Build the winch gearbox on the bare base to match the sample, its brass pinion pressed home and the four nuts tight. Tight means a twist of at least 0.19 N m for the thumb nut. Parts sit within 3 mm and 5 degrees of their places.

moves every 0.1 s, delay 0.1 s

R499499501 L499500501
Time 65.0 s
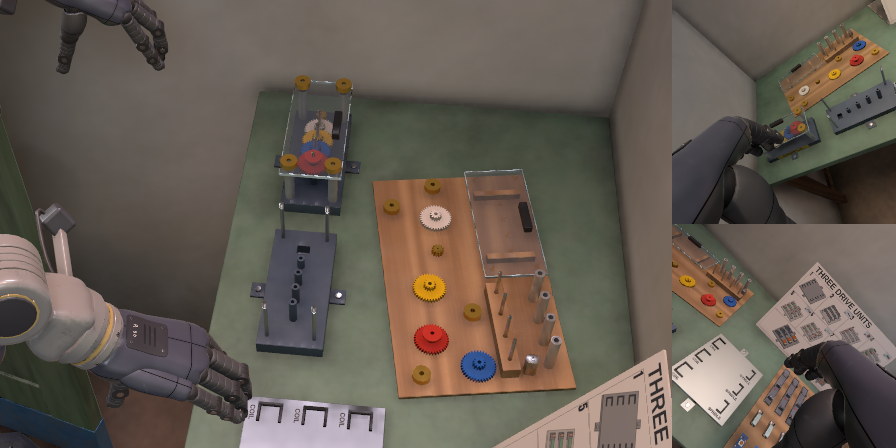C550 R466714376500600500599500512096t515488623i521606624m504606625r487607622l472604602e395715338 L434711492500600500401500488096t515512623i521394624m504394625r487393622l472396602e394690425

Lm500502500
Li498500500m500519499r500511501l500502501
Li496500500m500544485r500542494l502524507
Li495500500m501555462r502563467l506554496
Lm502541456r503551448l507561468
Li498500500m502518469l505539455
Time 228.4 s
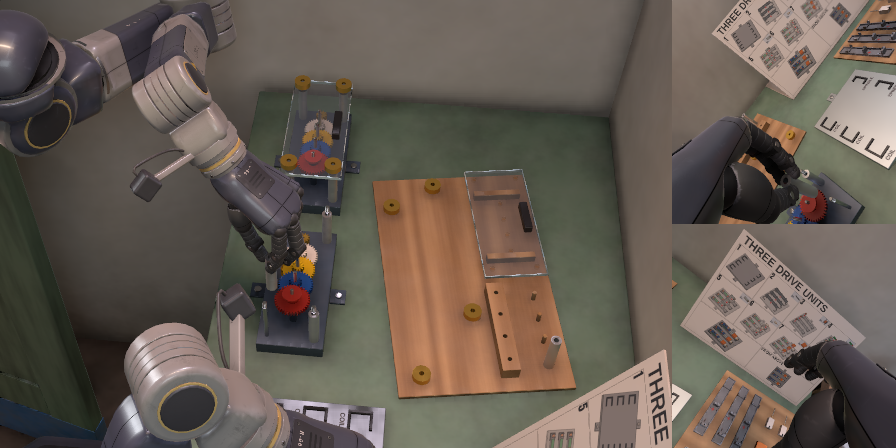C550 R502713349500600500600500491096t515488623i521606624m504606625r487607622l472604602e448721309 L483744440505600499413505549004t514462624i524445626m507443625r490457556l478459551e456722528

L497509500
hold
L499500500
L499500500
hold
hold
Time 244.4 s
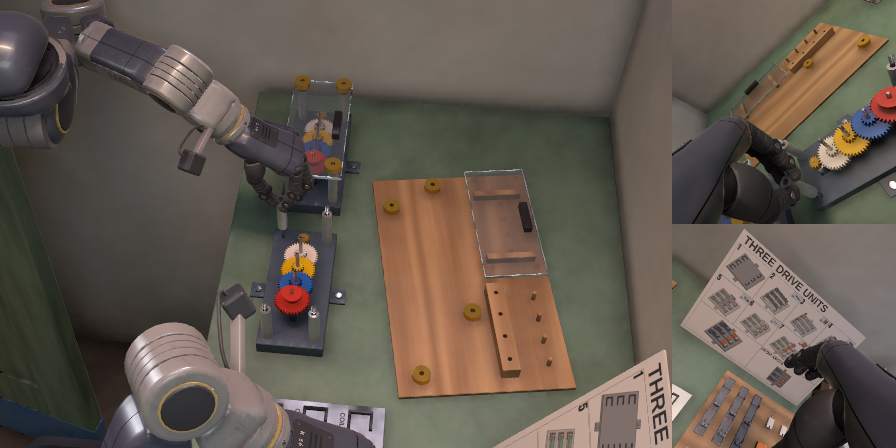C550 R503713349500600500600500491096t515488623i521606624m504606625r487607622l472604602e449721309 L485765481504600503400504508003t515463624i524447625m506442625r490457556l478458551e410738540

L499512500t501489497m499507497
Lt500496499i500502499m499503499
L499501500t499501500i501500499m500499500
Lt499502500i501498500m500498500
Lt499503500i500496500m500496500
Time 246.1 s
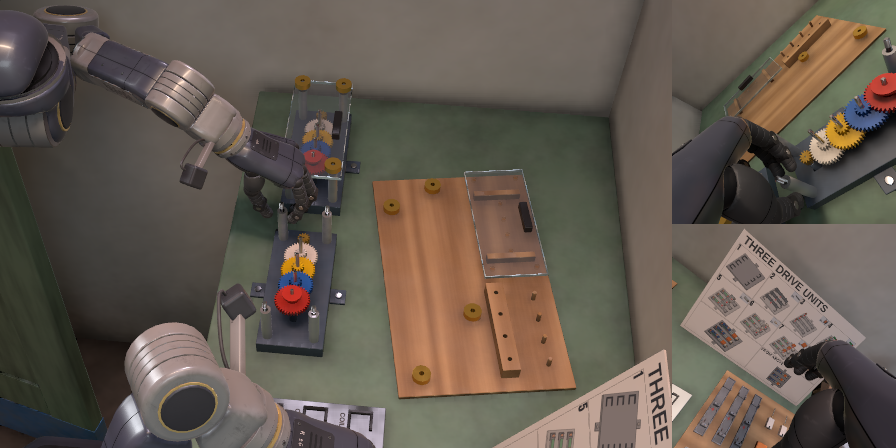C550 R503713349500600500600500491096t515488623i521606624m504606625r487607622l472604602e448721309 L485769481504600503400504507022t515472625i524435625m506435625r490460565l479461560e406741538

L499482500
L503472500
L508466501500499500500
L521475502e532480505
L535489503500498501500e535486502
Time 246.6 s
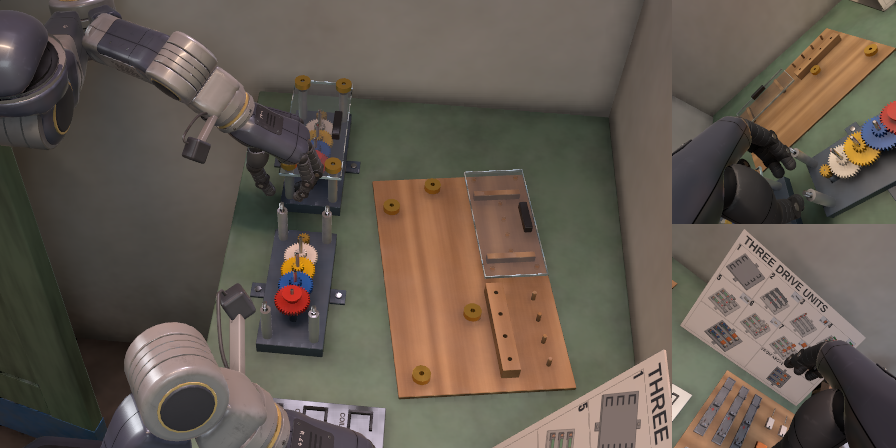C550 R503713349500600500600500491096t515488623i521606624m504606625r487607622l472604602e448721309 L488756481504600503400504507024t515473625i524434625m506434625r490460566l479461560e414735540

L545499504499498501500e536492497
L550505505499498500500e534496493
L552507506500497500500e534497491
L552507506500497500500e534497489
L552507506499497500500e533496488
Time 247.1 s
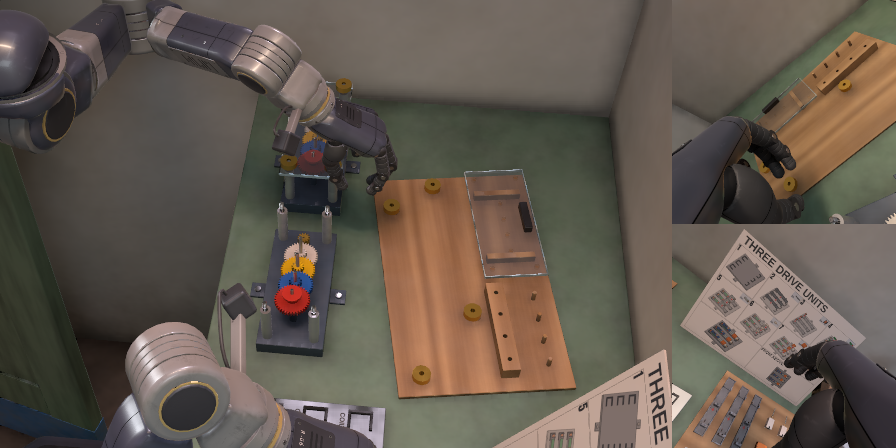C550 R503713349500600500600500491096t515488623i521606624m504606625r487607622l472604602e448721309 L515757484502600502400502502024t515473625i524434625m506434625r490460566l479461560e433730538

L552508506e532497486
L552508506500498499500e533496483
L552507506500497499500e533495481
L552507506500497500500e533495478
L552507506500497500500e533494475
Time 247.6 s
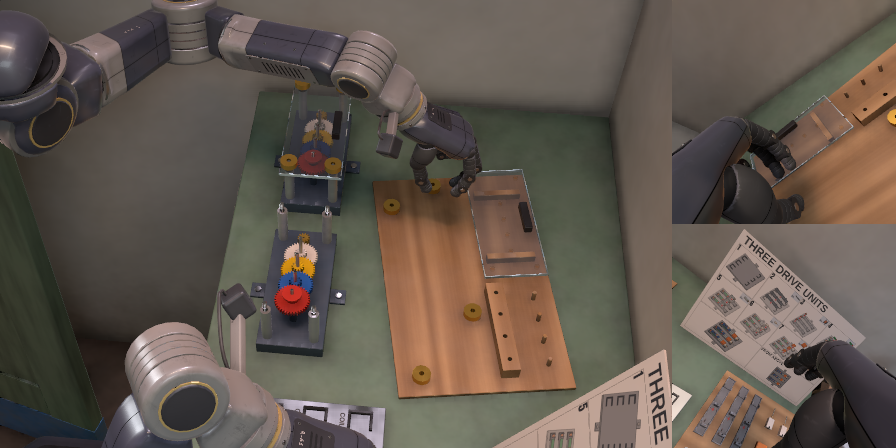C550 R503713349500600500600500491096t515488623i521606624m504606625r487607622l472604602e448721309 L547762487500600501400500497024t515473625i524434625m506434625r490460566l479461560e455727527

L552507506500497499500e532493472
L550509506500498499500e532493468
L543514506500498499500e528496468
L533518505500498499500
L518519503
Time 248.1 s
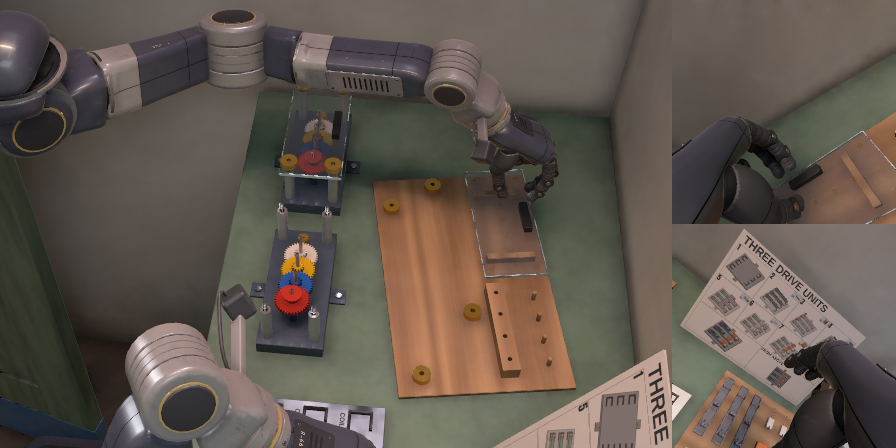C550 R503714349500600500600500491096t515488623i521606624m504606625r487607622l472604602e448721309 L571768489499600499400499493024t515473625i524434625m506434625r490460566l479461560e469724514

L506517502
L500511502
L499504501
hold
hold
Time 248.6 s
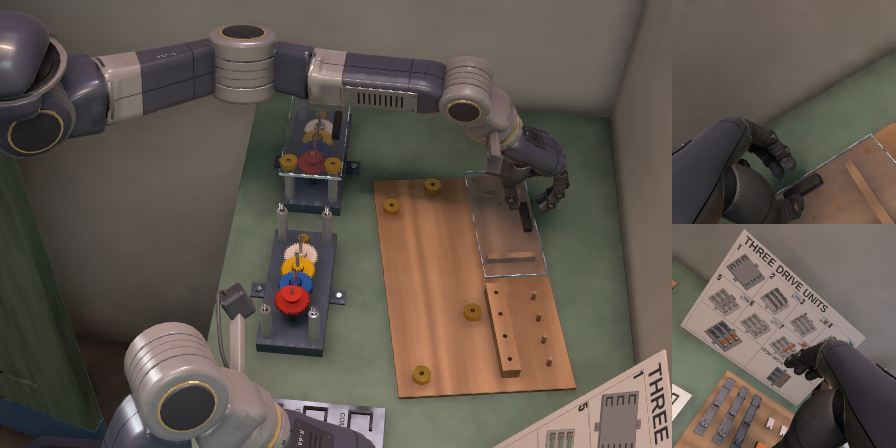C550 R502713349500600500600500491096t515488623i521606624m504606625r487607622l472604602e448721309 L575774490500600500400500493024t515473625i524434625m506434625r490460566l479461560e472726509

hold
L498507500
L498513500
L499514500
L499510500
L499505500
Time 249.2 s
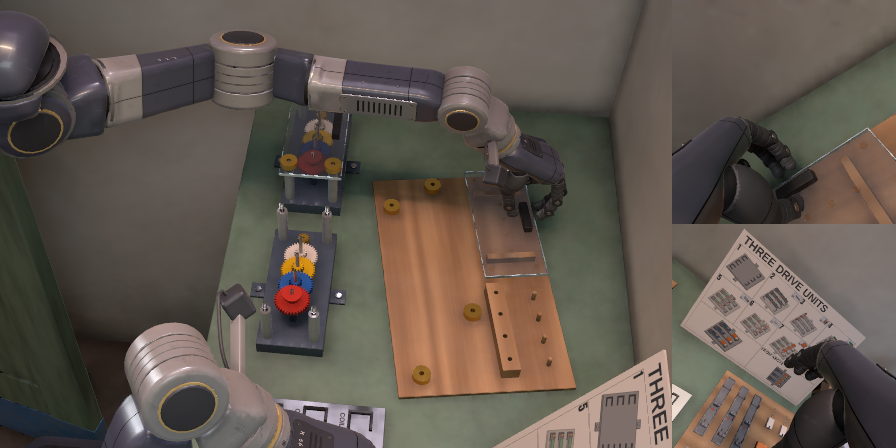C550 R503713349500600500600500491096t515488623i521606624m504606625r487607622l472604602e448721309 L575779490500600500400500493024t515473625i524434625m506434625r490460566l479461560e472729508

L498501500
hold
Lt500495500i500504500m500505500
Lt500494500
Lt500494500i500505500m500505500
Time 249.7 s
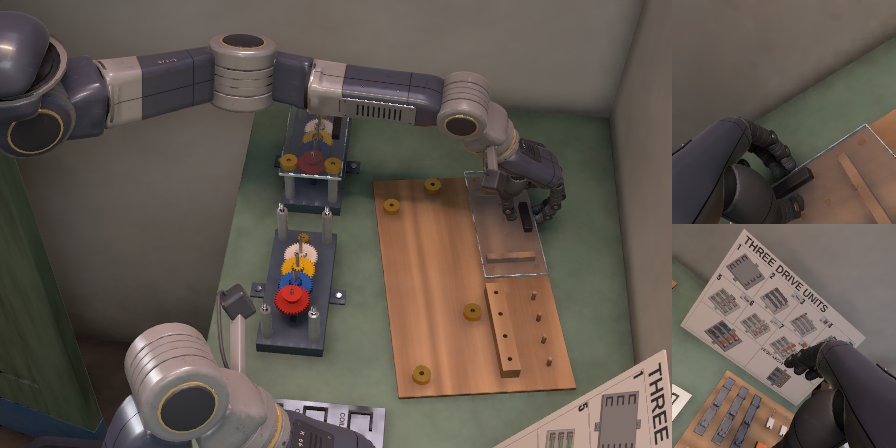C550 R503713349500600500600500491096t515488623i521606624m504606625r487607622l472604602e448721309 L574780490500600500400500493020t515471625i524436625m506436626r490460566l479461560e472729508

Lt500495500i500505500m500506500
L499499500t500495500i500505500m500505500
Lt500495500i500505500m500506500
Lt499500499i500505500m500500499
Lt500494498i500502499m500503498
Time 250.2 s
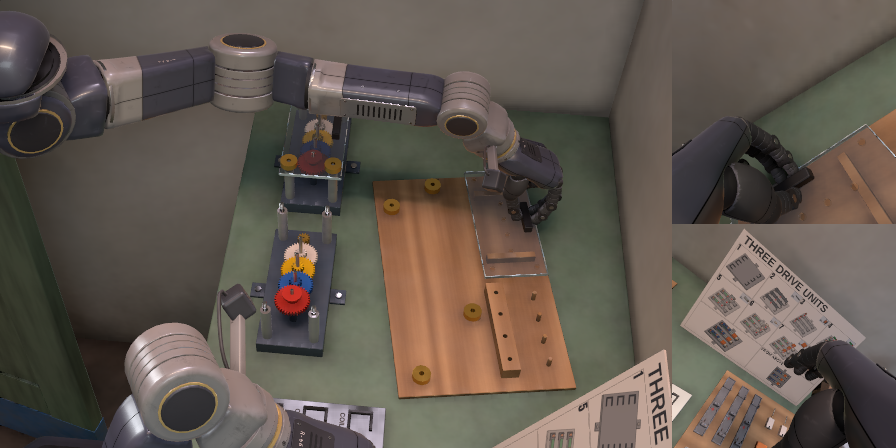C550 R503713349500600500600500491096t515488623i521606624m504606625r487607622l472604602e448721309 L575780490500600500400500493009t515466625i524441626m506442626r490460566l479461560e472729508

Lt501487496i499504498m500506497r500500497l500500498
Lt502480493i498506497m500509496
Li498507497r500500497l501500497
Li498508497m499509496r500500497l501499497
Lr500500497
